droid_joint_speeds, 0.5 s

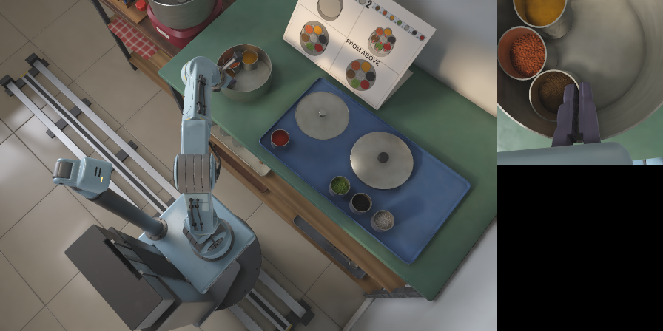R joints 6 8 52 103 -56 63 -133, 470 247 51, 55 -3 -83, -2 -100 2, 3. Torso joints 186. Base. Camera 54 -316 1166, 20 27 -94, 69 -73 -6

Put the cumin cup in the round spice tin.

[-0.01, 0.00, 0.00, 0.01, -0.01, -0.01, 0.02, 0.75, 0.000, 0.000, 0.000, 0.000]
